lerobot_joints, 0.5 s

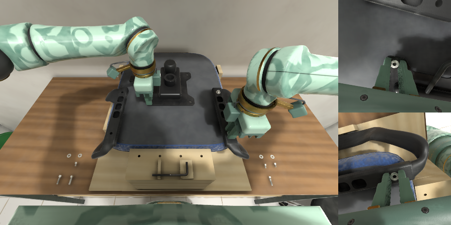R joints 90 50 -85 138 126 -114 35, 320 -178 1031, 0 0 -100, -100 0 0, 15. L joints 97 24 -95 99 -121 102 -47, 456 71 1014, 0 0 -100, 100 0 0, 15. Torso joints 362. Base. Head 0 54. Camera 130 0 1389, 58 0 -81, 0 -100 0
{"right_j1.pos": 90.1, "right_j2.pos": 50.4, "right_j3.pos": -84.5, "right_j4.pos": 137.9, "right_j5.pos": 126.1, "right_j6.pos": -114.4, "right_j7.pos": 35.3, "right_grip.pos": 13, "left_j1.pos": 97.2, "left_j2.pos": 23.8, "left_j3.pos": -95.3, "left_j4.pos": 98.8, "left_j5.pos": -121.4, "left_j6.pos": 102.5, "left_j7.pos": -46.7, "left_grip.pos": 13, "t1.pos": 362.0, "forward.pos": 0.0, "left.pos": 0.0, "turn_left.pos": 0.0, "pan.pos": 0.1, "tilt.pos": 54.3}

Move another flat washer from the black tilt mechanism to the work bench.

{"right_j1.pos": 94.0, "right_j2.pos": 54.2, "right_j3.pos": -83.2, "right_j4.pos": 137.9, "right_j5.pos": 132.1, "right_j6.pos": -115.9, "right_j7.pos": 32.7, "right_grip.pos": 0, "left_j1.pos": 101.6, "left_j2.pos": 29.2, "left_j3.pos": -93.9, "left_j4.pos": 103.1, "left_j5.pos": -118.7, "left_j6.pos": 106.5, "left_j7.pos": -45.8, "left_grip.pos": 0, "t1.pos": 362.0, "forward.pos": -0.1, "left.pos": 0.0, "turn_left.pos": 0.0, "pan.pos": 0.1, "tilt.pos": 54.3}
